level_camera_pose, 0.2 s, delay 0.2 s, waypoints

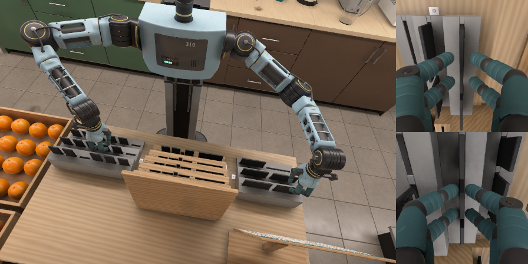R -331 837 494, 0 100 0, 13 0 99, 7, tips 19 -12 131, 19 12 131, -19 12 131, -19 -13 131. L 448 779 317, 1 100 0, -14 0 -99, 19, tips 19 18 131, 19 -17 131, -19 -17 131, -19 18 131. Base. Camera 1754, 7 82 57, 100 -9 0
R417709374500600500513500599007t500500500i500500500m500500500r500500500 L612695329501600500486500401019t500500500i500500500m500500500r500500500 B500500500

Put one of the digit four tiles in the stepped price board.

R417706374500600500513500599000t500503500i500498500m500496500r500504500 L612695329499600500485500401020m500499500r500500499
